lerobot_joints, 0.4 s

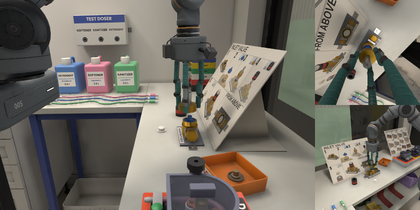R joints 23 -61 39 91 -16 57 -143, 530 190 102, 1 0 -100, -24 -97 0, 53. Torso joints 764. Camera 464 -437 311, -4 95 -32, 100 3 -2
{"j1.pos": 23.1, "j2.pos": -61.2, "j3.pos": 39.1, "j4.pos": 91.4, "j5.pos": -15.9, "j6.pos": 57.2, "j7.pos": -143.0, "grip.pos": 42, "t1.pos": 764.0}

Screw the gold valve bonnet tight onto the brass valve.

{"j1.pos": 26.7, "j2.pos": -63.9, "j3.pos": 43.3, "j4.pos": 89.7, "j5.pos": -15.4, "j6.pos": 54.4, "j7.pos": -142.6, "grip.pos": 35, "t1.pos": 764.3}
